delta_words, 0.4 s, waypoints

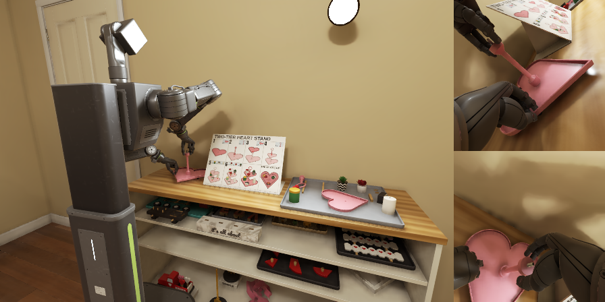R -247 313 1341, -9 99 -12, 63 15 76, 35, tips 11 15 105, 20 63 105, 5 62 105, -8 35 48, -19 34 43. L -335 439 1348, 17 98 11, -92 20 -33, 0, tips 12 -35 104, 23 -44 105, 5 -44 104, -9 -36 47, -18 -35 43. Base. Camera 463, 0 22 98, 100 2 0

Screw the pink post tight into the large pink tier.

R near 1 ccw 61 tipleft 1 open 1t501500500i500501500m500500500r500499505l501499504 L down 2 tipaway 0t505465478i495512495m498520485r500500500l500500500
